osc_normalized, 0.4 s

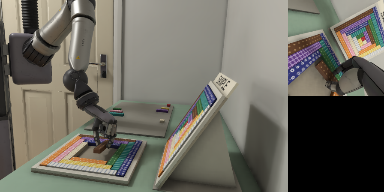R 204 -578 41, -13 -16 -98, 78 -63 0, 8, tips 13 24 105, 13 52 105, 6 38 53, -8 36 47. Base. Camera 18 -1165 302, 46 87 -19, 89 -46 3

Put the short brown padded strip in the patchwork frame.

[0.023, 0.016, -0.082, 0.020, -0.011, -0.007, 1.00, 0.000, 0.000, 0.000, 0.000, 0.000, 0.000, 0.000, 0.000, 0.000, 0.000, 0.000, 0.000, 0.000, 0.000, 0.000]
